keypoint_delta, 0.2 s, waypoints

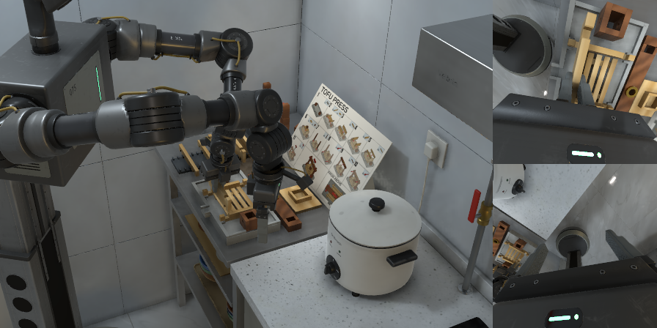R 49 943 1152, 0 100 0, -19 0 -98, 110. L -86 1209 1640, -11 96 24, 91 0 41, 11. Base. Camera 1316, 0 56 83, 100 0 0

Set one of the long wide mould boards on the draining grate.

R500500501 L500512494490500494510500503
